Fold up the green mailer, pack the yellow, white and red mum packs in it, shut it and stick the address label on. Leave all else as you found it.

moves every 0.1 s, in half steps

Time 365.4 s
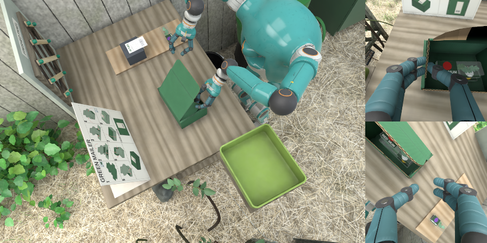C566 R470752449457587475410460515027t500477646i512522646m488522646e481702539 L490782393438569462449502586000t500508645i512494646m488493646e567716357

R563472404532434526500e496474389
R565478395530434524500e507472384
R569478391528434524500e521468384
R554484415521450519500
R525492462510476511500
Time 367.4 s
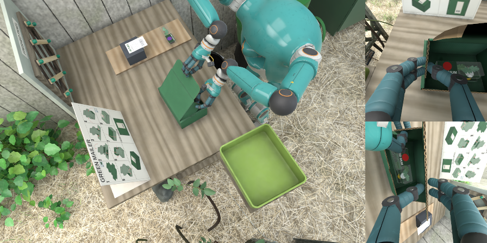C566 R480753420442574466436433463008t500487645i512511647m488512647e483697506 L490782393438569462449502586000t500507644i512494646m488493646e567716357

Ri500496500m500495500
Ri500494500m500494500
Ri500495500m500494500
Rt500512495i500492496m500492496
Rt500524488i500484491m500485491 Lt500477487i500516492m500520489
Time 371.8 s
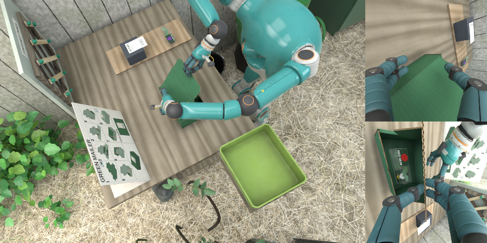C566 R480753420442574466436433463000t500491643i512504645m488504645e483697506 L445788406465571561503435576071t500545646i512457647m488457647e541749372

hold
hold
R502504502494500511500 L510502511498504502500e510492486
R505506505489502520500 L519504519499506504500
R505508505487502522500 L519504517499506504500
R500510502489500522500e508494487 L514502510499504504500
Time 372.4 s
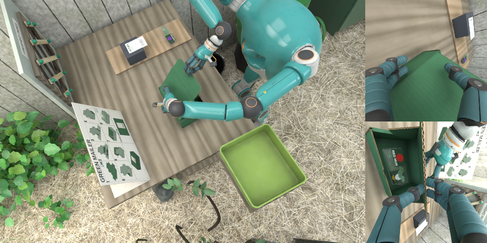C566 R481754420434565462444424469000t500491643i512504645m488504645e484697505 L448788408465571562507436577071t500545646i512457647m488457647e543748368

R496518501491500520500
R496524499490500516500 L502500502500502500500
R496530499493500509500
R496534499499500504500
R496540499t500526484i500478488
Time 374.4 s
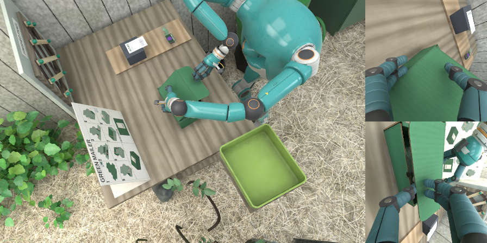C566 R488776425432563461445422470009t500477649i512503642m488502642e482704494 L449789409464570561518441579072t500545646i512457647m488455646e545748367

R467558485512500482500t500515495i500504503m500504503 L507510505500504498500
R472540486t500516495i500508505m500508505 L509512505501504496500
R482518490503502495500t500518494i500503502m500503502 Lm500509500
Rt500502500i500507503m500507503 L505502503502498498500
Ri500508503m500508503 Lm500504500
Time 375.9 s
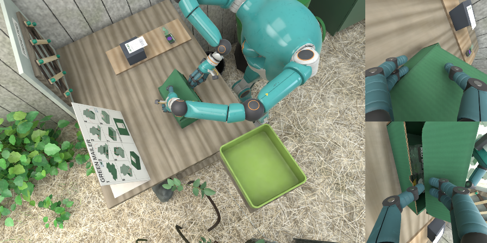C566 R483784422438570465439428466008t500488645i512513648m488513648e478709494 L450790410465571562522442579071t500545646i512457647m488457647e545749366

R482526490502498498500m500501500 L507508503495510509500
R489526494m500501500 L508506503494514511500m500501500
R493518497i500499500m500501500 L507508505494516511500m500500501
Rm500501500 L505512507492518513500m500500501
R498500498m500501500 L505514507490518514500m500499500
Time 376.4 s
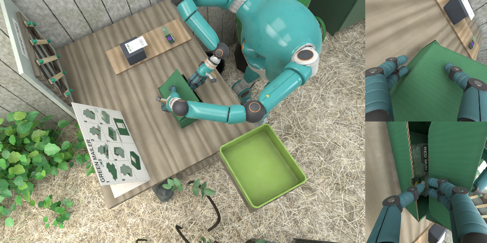C566 R482789421439571465439429465005t500488645i512510647m488510646e477713493 L451790410465570562539451578071t500544646i512457647m488457647e546750365

R498498498i500501500m500502501 L507520509490518514500
R505494503 L507524509490518512500
R513490508m500505502e508488499 L507528509489518510500t500501500
R518484513500502500500i500504501m500506502e510482501 L507530509489516510500
R519480517500502498500t500498500i500507501m500509502e507482509 L509534509491514509500
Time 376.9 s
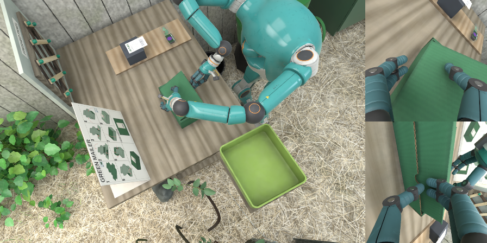C566 R485787424438571465439429465004t500488645i512509646m488508646e478711493 L452793412465570563553460575071t500545645i512457647m488456647e546752365

R509476521499508492500t500490500i500517501m500520502 L507530507491512507500
R500478528498514484500t500489500i500516501m500519501 L503520504493508505500
R493478533495520479500i500509500m500509500 L500514502495506505500
R487480536494524475500t500496500i500502500m500500499 L502516502
R483480537494524473500i500498500 L502514502
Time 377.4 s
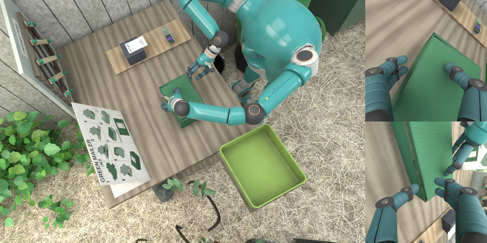C566 R484782433447580471422441479030t500477646i512524647m488524647e476708504 L453797413465570562558464573072t500546645i512457647m488456647e547755364

R483482537496524474500 L502514500496502501500t500499500
R483480537496524474500 L500516500t500498500
R483480535494524475500m500499500 L500516500498502502500
R489488522495516482500
R495496509
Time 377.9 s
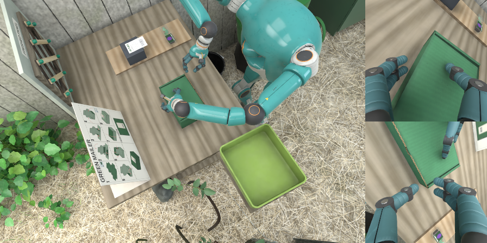C566 R481778441459588476409458497028t500477646i512522647m488522647e474709520 L452798413465570563559465572072t500546645i512457647m488456647e547756365

hold
R500500498 L502510500t500497501
hold
R496500501t500499500i500501500m500501500 Lt500500501i500497500m500497500
R465498521501498506500e501500534 L499496496t500503500i500494500m500495500
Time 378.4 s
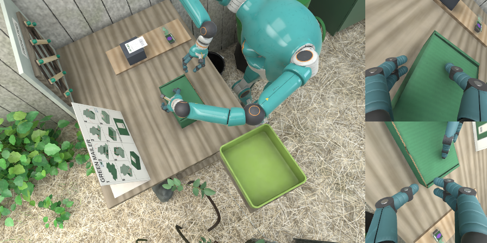C566 R480778441459588476410457497028t500477646i512522647m488522647e474709520 L453798413465570563559464572074t500546646i512456647m488455647e547756364

R424494548500494512500e502512579 L499478492t500504500
R404492563500492516500e505520600 L497462490t500504500
R403494567500490516500 L499460490498498498500t500497500i500502500m500502500
R407490568501490518500 L502460484497492496500t500488500i500511500m500512500
R414490573501492518500 L507466479499486492500
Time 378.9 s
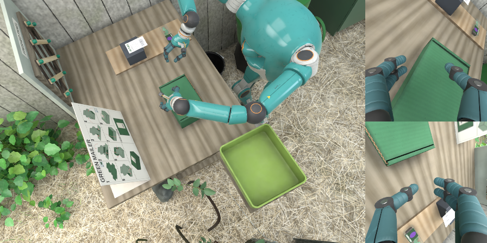C566 R454775459448581473418444490030t500476646i512523647m488523647e476715545 L453789409464572560555465575069t500543646i512457647m488457647e547750364

R421492582500492516500 L514474474498476484500t500491500i500511500m500512500
R429492591498492516500 L520480471495466479500t500489500i500512500m500512500
R438492598498492516500 L524484468495458477500t500488500i500512500m500512500
R442494602500492516500 L527486464494454475500t500488500i500513500m500512500
R450504600501492518500 L529488463494452473500t500487500i500513500m500513500e521446491
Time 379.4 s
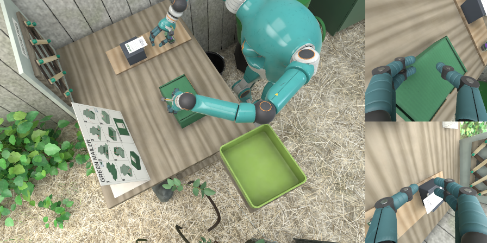C566 R436773485438572468429432484030t500476646i512523647m488523647e490726573 L459784400462582543517461590036t500526646i512474647m488474647e554739359

R456516599501490520500 L529490461494452471500t500488500i500513500m500512500e514444500
R468534598499488522500e585542570 L527490462494452471500t500495499i500503499m500503499
R478550594500488526500e588542562 L527490464496452470500t500497499i500503499m500502499
R485566593498486529500e591540553 L529492461496450470500t500497499i500503499m500502499
R491568588498486529500e583534540 L525486462494452473500t500494498i500506499m500505499
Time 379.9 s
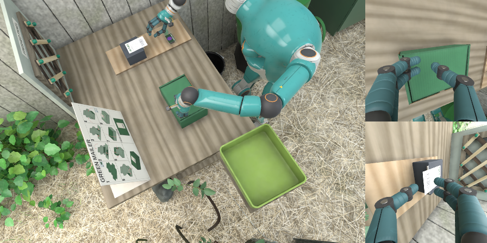C566 R428785512427556460449417477030t500476646i512523647m488523647e513736592 L467781389471593522465468588018t500517645i512482646m488482646e557727359

R497552561501490518500 L517492475495468481500t500499500i500501500m500500501
R499522522501496508500 L507500491t500499500i500501500m500500501
L500502498500498498500t500497499i500502499m500502499
R500498498 L500502498t500501501i500500501m500501500
Lt500498499i500502499m500503499
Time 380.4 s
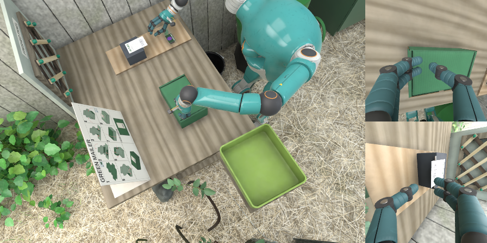C566 R428790517425551458455414475030t500476646i512523647m488523647e520740595 L468781386475595518454472584013t500514645i512485646m488484646e556724361

R487506492 Lt500496499i500504499m500504499
R470514478t500502500i500498500m500498500 Lt500502501i500500501m500500501
R462516473500502498500t500504499i500496499m500497499 Li500499501m500499501
R462512475t500502500i500498500m500498500
R467508479500502500500
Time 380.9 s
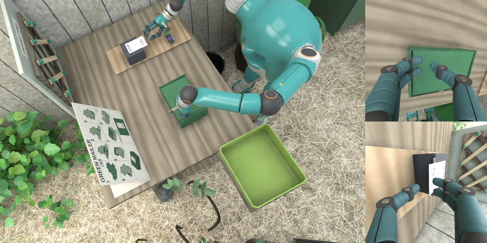C566 R420793512425552459454415476025t500479645i512520647m488521646e510738590 L468781387475595518454472584014t500516646i512485647m488485647e556724361

R471504482
R471504484
R471504484
R480502489
hold
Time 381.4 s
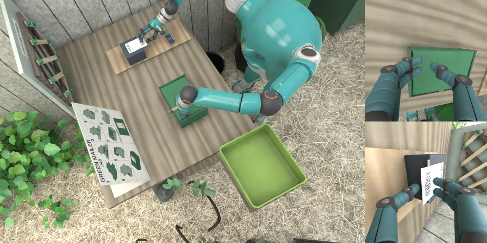C566 R413794508425552459454414476025t500478646i512521647m488521647e501735585 L468781387475595518454472584014t500516646i512485647m488485647e556724361

hold
Rt500503500i500497500m500497500
Rt500505500i500494500m500495500
R500500500t500505500m500495500
Rt500505500i500494500m500495500
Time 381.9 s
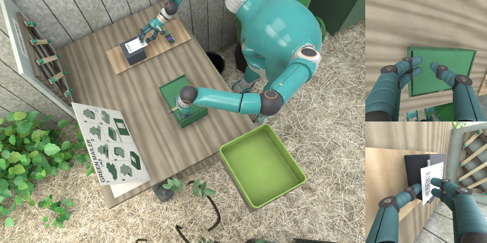C566 R414794508425552459454414476016t500483646i512516647m488517647e501735585 L468781387475595518454472584014t500516646i512485647m488485647e556724361

Rt500505500i500494500m500495500
Rt500505500i500494500m500495500
Rt500505500i500494500m500495500
Rt500505500i500494500m500495500
Rt500505500i500494500m500495500
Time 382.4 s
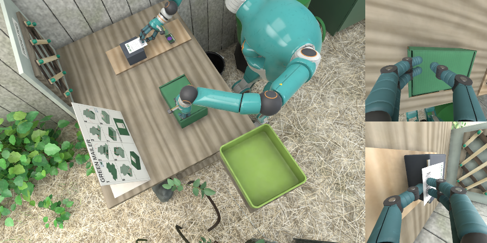C566 R414794508425552459454414476003t500490646i512509647m488510647e501735585 L468781387475595518454472584014t500516646i512485647m488485647e556724361

Rt500505500i500498499m500495500
Rt500503499i500495498m500498499
Rt500515492i500486493m500489494
Rt500526484i500476488m500480489
Rt500531479i500472484m500475486
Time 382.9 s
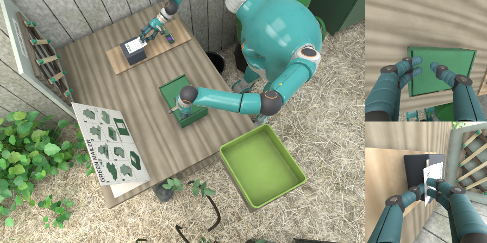C566 R414794508425551459455414476000t500493645i512507647m488507646e501735585 L468781387475595518454472584014t500516646i512485647m488485647e556724361

R500502500t500529480m500476487
R500496500t500528481
R500488500
R498482500t500527482
R498476500
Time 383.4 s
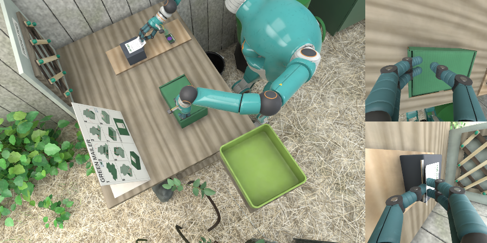C566 R413790508425552459454414476000t500495644i512506646m488506645e502735585 L468781387475595518454472584014t500516646i512485647m488485647e556724361

R496470499t500526482
R493470497
R493478497
hold
hold
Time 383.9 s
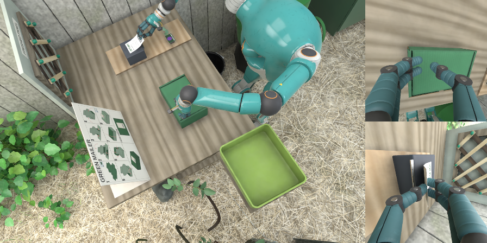C566 R412785507425552459454414476000t500495643i512506646m488506646e502734585 L468781387475595518454472584014t500516646i512485647m488485647e556724361

hold
R505466503
R510432502
R518428487
R523440464
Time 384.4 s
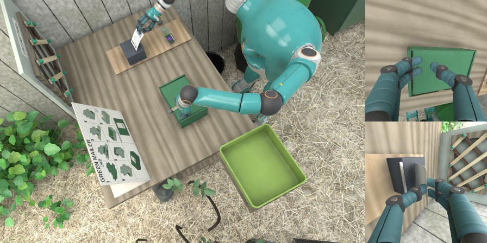C566 R415772506425552459454414476000t500495643i512506646m488506646e505734587 L468781387475595518454472584014t500516646i512485647m488485647e556724361

R528456431500498500500
R532470402
R538480385t500525484m500477487
R545486378
R550490375498498500500e428458412
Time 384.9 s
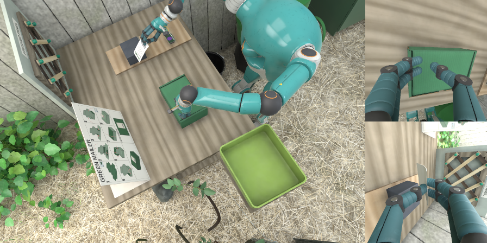C566 R425765477425552458454414476000t500495643i512506646m488506646e491727574 L468781387475595518454472584014t500516646i512485647m488485647e556724361

R555492377e435452400
R559492380
R564498383
R570502387
R577504394498498500500e471466371
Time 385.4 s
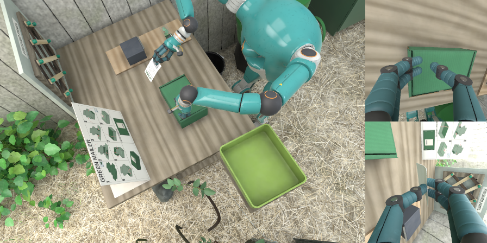C566 R443764444426551457455414476000t500495643i512506646m488506646e475715543 L468781387475595518454472584014t500516646i512485647m488485647e556724361

R584504399e485468369
R591506404e496474363
R595512407500498500500e504484364
R593508416e515488372
R559508449e513494421
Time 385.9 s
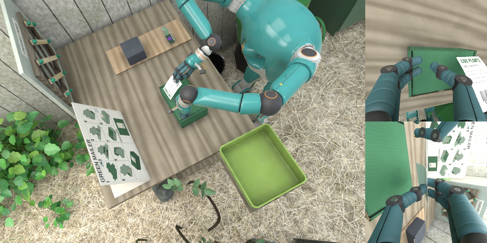C566 R467766419426550456455414476000t500495643i512506646m488506646e475709506 L468781387475595518454472584014t500516646i512485647m488485647e556724361

R520502483
Rm500476486
hold
hold
hold
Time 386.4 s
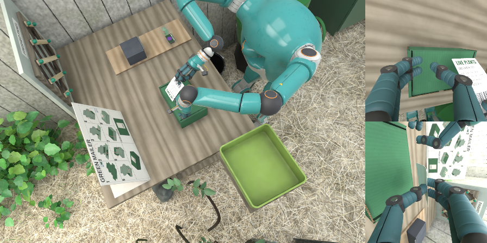C566 R468766418426550456455414476000t500495643i512506646m488506646e476709503 L468781387475595518454472584014t500516646i512485647m488485647e556724361

R506530499 L495506523494502487500
R510560499500502500500 L493510548488504475500
R508558501 L490512556486504474500
R508534503498502500500 L489508548487504478500
R513524504 L488508542487502484500
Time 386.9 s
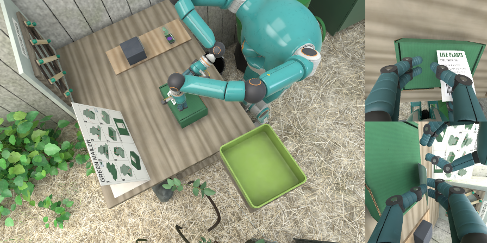C566 R470777418425550456455414477000t500495643i512506646m488506646e474715497 L467783397493599510453488588014t500516646i512485647m488485647e544724374

R515526508 L487510538489502492500
R516526510 L487510534491500495500
R513526508 L487510532491500495500
R511526506t500524485i500473484 L487510532491500495500
R511526504 L485510535491500495500
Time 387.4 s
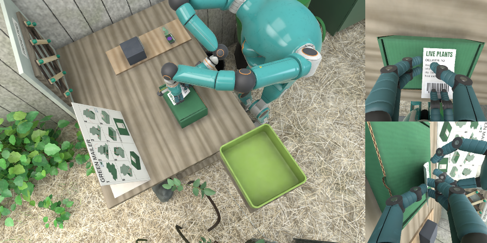C566 R474785420425550456455413478000t500495643i512506646m488506646e474719493 L463786407500600500453500588014t500516646i512485647m488485647e536726387

R507520503 L488514530493500497500
R502514502 L490520528496500499500
L493522521
R502502500 L494524517
Re504492497 L495520509
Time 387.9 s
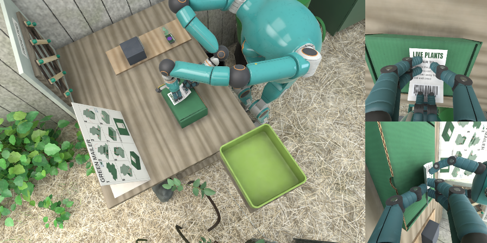C566 R475787421425550457455414478000t500495643i512506646m488506646e473721492 L461792413502600497453503588014t500516646i512485647m488485647e532729395

L499516504
L500514502
L500516500
L500516500
hold
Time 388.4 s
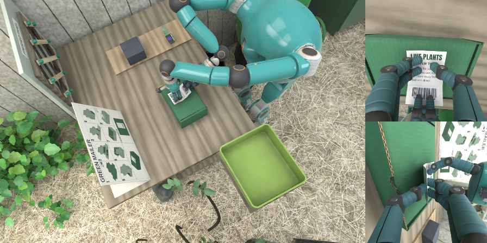C566 R475788421425550457455414478000t500495644i512506646m488506646e474720492 L461793413501600497453503588014t500516645i512485647m488485646e532730395

hold
L500516500
Rt500519490i500479489m500481490 L500518500
Rt500507497i500493497m500493497
Rt500499500i500501500m500501500
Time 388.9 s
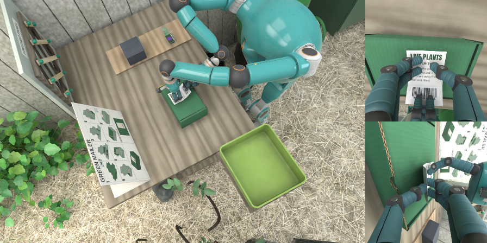C566 R475787421425550457455414478000t500494644i512506647m488506646e474720492 L461793413501600497453503588014t500516645i512485647m488484646e532730395

Rt500498500i500502500m500502500 Lm500500502
Rt500497500i500503500m500503500
Rt500497500i500504500m500504500 Lt500502501
Rt500493500i500508500m500507500
Rt500492500
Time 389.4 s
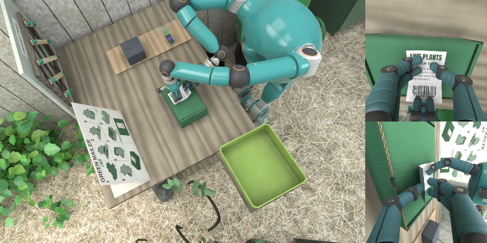C566 R475787421425550456455413478009t500486645i512512647m488512646e474720492 L461793413501600497453503588014t500516645i512485647m488485647e532730395

Rt500492500m500505501
hold
L500518498
R502500502m500501500 Lt500503501
R505500503
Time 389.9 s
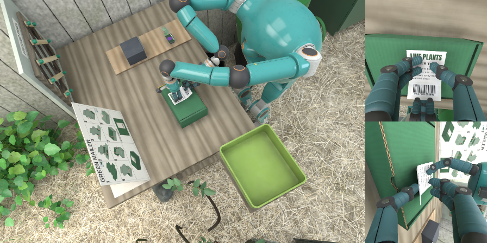C566 R475787421425550456455413478020t500478646i512515647m488515647e474720491 L461793413501600497453503588014t500516645i512485647m488485647e532730395

R507498505t500502499
R509498507t500504499
R511496506t500505498 Lt500503502
R515496508t500507498
R518494510t500507497
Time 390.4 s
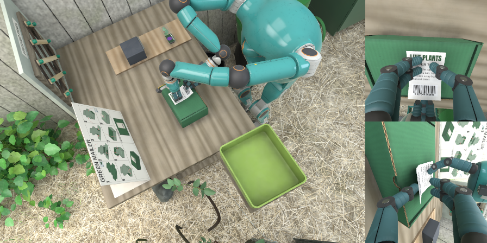C566 R477787422425550457455413478020t500478647i512515647m488516647e474720491 L461793414501600497453503588013t500515645i512485646m488485647e532730395

R518492512t500508497 Lm500499500
R517490518500498498500t500508497 Lt500505502m500499500
R517488522499496494500t500509497 Lt500505503
R510486527498492484500 Lt500506503
R500486528494488475500t500509497 L499518496
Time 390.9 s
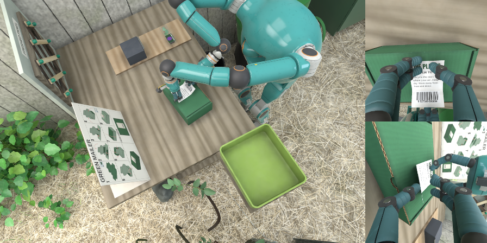C566 R480785427431555453450417477018t500481646i512515647m488516647e473718496 L461793414501600498453502588012t500514645i512485646m488486647e532730394

R491488532493486469500t500509496 Lt500507503
R488490530493484465500 Lt500507503
R484492529493482465500 Lt500507503
R479492525493482467500
R477494522493482467500
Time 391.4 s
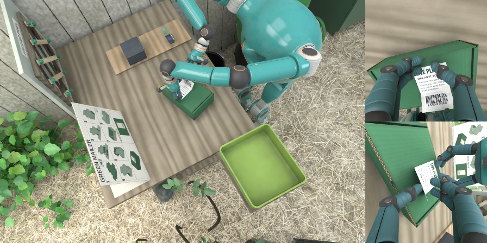C566 R476784434459568440431433472012t500487644i512515647m488516647e470719529 L461793414501600498453502588016t500518646i512485646m488485647e532730394

R475498520493484465500t500502499
R470504513493484465500t500496502
R467506507491484465500t500495503
R466508505491484469500t500496502 Lt500503502
R466506505492484471500
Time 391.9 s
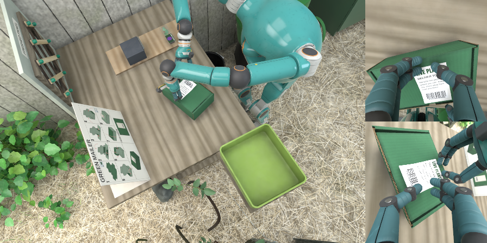C566 R469785437491571430418455465015t500484645i512515647m488516647e475722548 L461793414500600498453502588016t500518646i512485646m488485647e532730394

R468506505494484471500e499526518
R470506504494486471500e492542513
R472508502494486471500e487552508 Lt500502501
R470510500492484471500e486548500
R471514496492486475500
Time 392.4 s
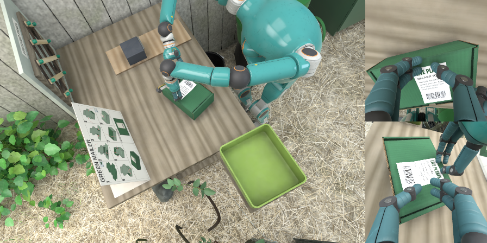C566 R462787438516566427414474457015t500483645i512515647m488516647e472732551 L461793414500600499453502588016t500518646i512485646m488485647e532730394

R474518488494490485500
R479522483497496492500
R485524484 Lt500501501
R490522489
R495518495e495520495
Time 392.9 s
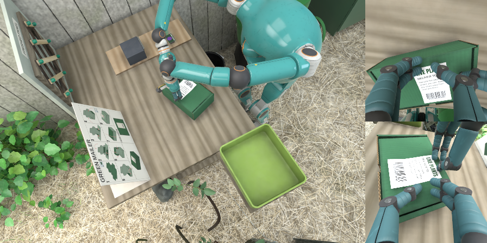C566 R457792435524562426414478454015t500483645i512515647m488515646e469738546 L461793414500600498453502588016t500518646i512485646m488485647e532730394

R498514498 Lm500500499
Lt500500501
R500514500
Rm500502501
Lt500500501m500500501
R498510502m500502502 Lt500500501
R495500507501502496500
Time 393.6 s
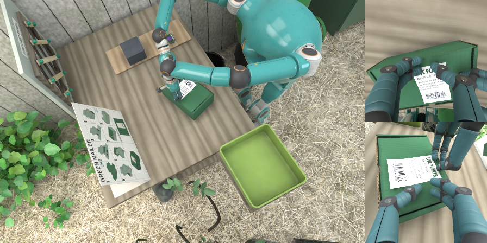C566 R458792435523562425414478454015t500483645i512515647m488516646e469740546 L461793414500600498453501588015t500517646i512485646m488485647e532730394

R488496516499504494500
R483494523495508493500
R485498524495510493500m500499499 Lt500499501
R488504518495506497500e510514525
R493512509498504498500e504518514
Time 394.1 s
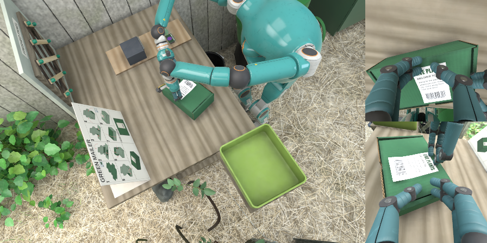C566 R455791441522558422410480460015t500483645i512515647m488516647e471742552 L460793414500600498453502588015t500517646i512485646m488485647e532730394

R496516503500502498500e501516506
R498516500
hold
Lt500499500
hold
hold
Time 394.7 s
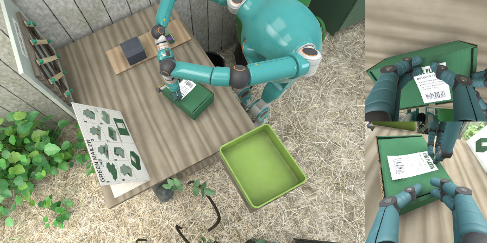C566 R454792441521557421410480461015t500483645i512515647m488516646e471744553 L460793414500600498453501588015t500517646i512485646m488485647e532730394

R498518500 L503510493495498497500
R498520500m500499501 L505500495495496497500t500499500
L512500496496486499500
Re498514498 L516500502496476501500
Rm500501502 L521502505496472501500
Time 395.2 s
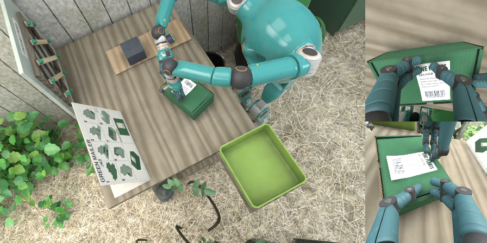C566 R454792441521557421410479461015t500483645i512515647m488515646e471745553 L464793414501600496442504581014t500516646i512485646m488485647e533728392

L521506505496472501500
Rm500502502 L519508503498476500500
L514512502498482500500t500501500
Rm500502502 L508516501498488498500
L502520500
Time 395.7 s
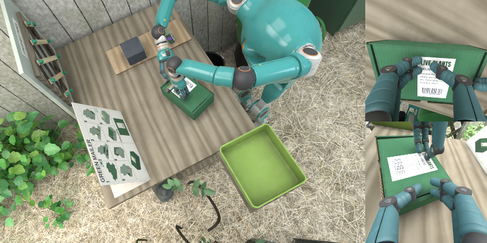C566 R454792441521557421410479461015t500483645i512515647m488515647e471745554 L468793415500600493428505570014t500516645i512485646m488485647e535725389

hold
L502520498t500502501
hold
hold
Rm500502501 L511518508t500503502m500499500
L531516530
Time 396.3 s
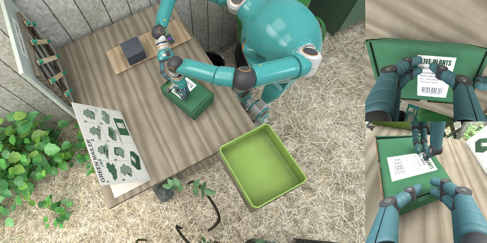C566 R454792441521557421410479461015t500483645i512515647m488515646e471745554 L469793416500600494428505569012t500515644i512485646m488485647e536725389

L545516546
Rm500503502 L550514551
Rm500503502 L550512551t500506503
L548512550
Rm500503502 L531510546t500506503
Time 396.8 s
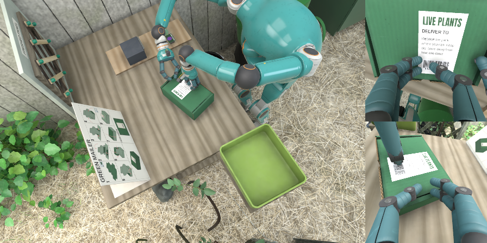C566 R454792441521557421410479461015t500483645i512515647m488515646e472745554 L482794429501600493428505569013t500515645i512485646m488485647e539719387

L501510536502502498500t500506502
L480510531t500506502
Rm500503502 L472510528t500507502
L468510513
L462510487t500509503
